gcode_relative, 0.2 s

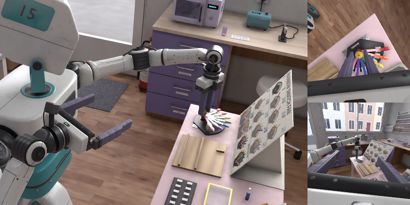R 326 -83 350, 39 92 -7, 91 -40 -12, 128. L 548 492 56, 0 0 -100, 48 88 1, 32. Base. Camera 625 -940 963, -17 83 -53, 96 26 9

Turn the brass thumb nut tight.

T2 G91 G1 X0.0 Y0.0 Z0.0 A0.0 B0.0 C0.0 S0.0
